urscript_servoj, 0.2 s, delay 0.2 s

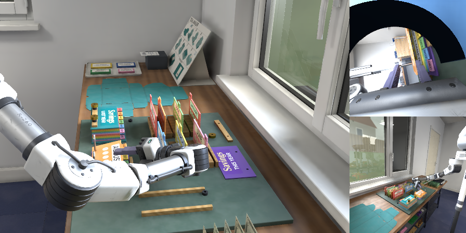R joints 48 59 -98 82 132 -106 -24, 576 106 73, -83 50 -23, 27 0 -96, 41. Torso joints 671. Base. Camera 540 -859 627, 17 90 -40, 98 -18 2
servoj([0.8345, 1.0286, -1.7110, 1.4250, 2.3104, -1.8539, -0.4202])
rq_move(159)
set_torso([0.671])
set_base([0.000, 0.000, 0.0000])

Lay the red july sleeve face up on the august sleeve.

servoj([0.8205, 1.1198, -1.6379, 1.4557, 2.2623, -1.8215, -0.4722])
rq_move(175)
